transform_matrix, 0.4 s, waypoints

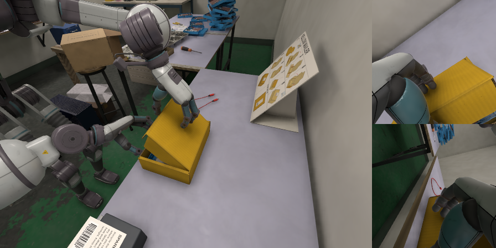R 649 25 44, 67 22 -71, -11 97 20, 81, tips 22 7 153, 30 109 154, 5 108 154. L 751 59 168, -25 1 -97, -97 0 25, 77, tips 22 -8 153, 30 -105 155, 6 -106 154. Base. Camera 961 -302 533, -29 66 -70, 93 36 -5
right matrix: -0.736 -0.106 0.669 0.649 0.061 0.974 0.220 0.025 -0.675 0.203 -0.710 0.044; gripper: 0.081; thumb: 0.022 0.007 0.153; index: 0.030 0.109 0.154; middle: 0.005 0.108 0.154
left matrix: -0.001 -0.969 -0.246 0.751 -1.000 -0.002 0.010 0.059 -0.010 0.246 -0.969 0.168; gripper: 0.077; thumb: 0.022 -0.008 0.153; index: 0.030 -0.105 0.155; middle: 0.006 -0.106 0.154
base: 0.000 0.000 0.000

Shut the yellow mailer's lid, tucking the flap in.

right matrix: -0.736 -0.104 0.669 0.650 0.061 0.974 0.219 0.025 -0.674 0.202 -0.710 0.044; thumb: 0.022 0.008 0.154; index: 0.030 0.108 0.154; middle: 0.006 0.108 0.154
left matrix: -0.003 -1.000 0.015 0.734 -1.000 0.003 0.006 0.059 -0.006 -0.015 -1.000 0.134; gripper: 0.076; thumb: 0.022 -0.010 0.153; index: 0.030 -0.106 0.155; middle: 0.006 -0.107 0.154
